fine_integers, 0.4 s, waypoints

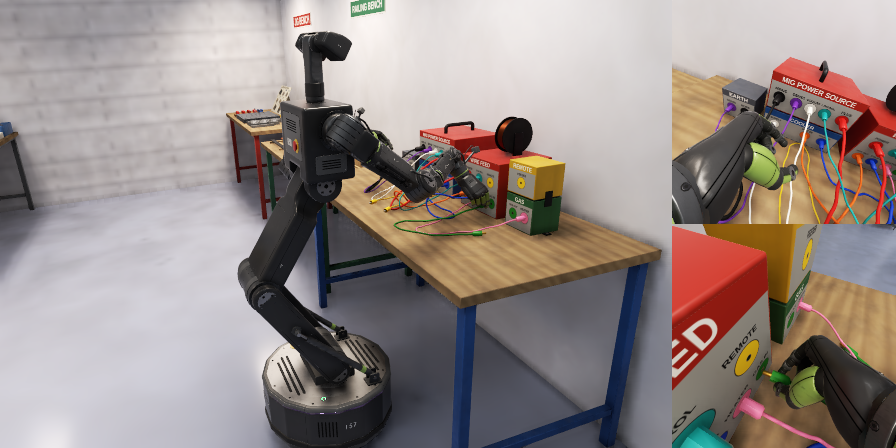R 634 -105 860, 46 20 -87, 9 -98 -18, 3, tips 14 34 123, 16 60 126, 7 45 63, -11 43 55, -22 42 51. L 462 353 1016, 42 -66 -62, -85 -53 -1, 19, tips 15 -23 124, 15 -70 126, 6 -43 74, -10 -40 66, -21 -39 60. Base. Camera -497 -1579 1457, 32 88 -34, 93 -36 -5
63438,-10526,85956,-28603,-716,-7059,340,1402,3417,12346,1606,6010,12576,690,4505,6254,-1058,4349,5531,-2209,4200,5052,46157,35285,101631,21957,-12136,10609,1850,1515,-2305,12447,1516,-6971,12564,633,-4340,7408,-991,-4000,6602,-2133,-3877,5973,0,0,0

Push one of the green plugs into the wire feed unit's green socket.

63741,-10856,85956,-28730,31,-7146,0,1595,4991,11777,1774,4426,11980,625,4522,6214,-988,4379,5469,-2133,4121,5120,46143,35181,101713,21943,-12284,10564,1835,1541,-2254,12398,1501,-7000,12567,622,-4324,7336,-1021,-4000,6508,-2100,-3884,5889,50,7,8
